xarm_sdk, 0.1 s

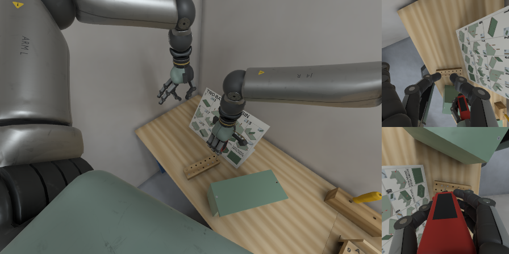R 472 61 258, -3 0 -100, -91 40 3, 35, tips 0 -26 144, 23 24 146, 0 26 146, -23 23 146. L 563 281 378, -1 0 -100, 67 -74 0, 16, tips 0 18 145, 23 -102 129, 0 -16 147, -23 -102 129. Base. Camera 125 35 774, 57 27 -77, 43 -90 0
right.set_servo_cartesian([471.5, 60.5, 258.1, 178.5, -0.9, -113.8])
right.set_gripper_position(237)
right.move_thumb(0.0, -26.4, 143.7)
right.move_index(23.0, 24.2, 146.1)
right.move_middle(0.0, 26.5, 146.2)
right.move_ring(-23.0, 23.0, 146.1)
left.set_servo_cartesian([562.6, 281.2, 378.2, -179.8, 0.4, 42.4])
left.set_gripper_position(110)
left.move_thumb(0.0, 18.1, 145.3)
left.move_index(23.0, -102.2, 128.9)
left.move_middle(0.0, -15.9, 146.8)
left.move_ring(-23.0, -102.3, 129.0)
base.move(0.0, 0.0, 0.0)

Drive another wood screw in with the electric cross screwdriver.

right.set_servo_cartesian([491.9, 68.8, 219.1, 178.4, -0.3, -113.8])
right.set_gripper_position(136)
right.move_thumb(0.0, 10.7, 125.2)
right.move_index(23.0, 3.2, 138.9)
right.move_middle(0.0, 4.5, 139.0)
right.move_ring(-23.0, 1.8, 138.3)
left.set_servo_cartesian([562.8, 281.3, 377.5, -179.7, 0.4, 42.4])
left.move_thumb(0.0, 18.1, 145.9)
left.move_index(23.0, -101.6, 129.3)
left.move_middle(0.0, -16.0, 146.7)
left.move_ring(-23.0, -102.4, 129.0)
base.move(0.0, 0.1, 0.0)
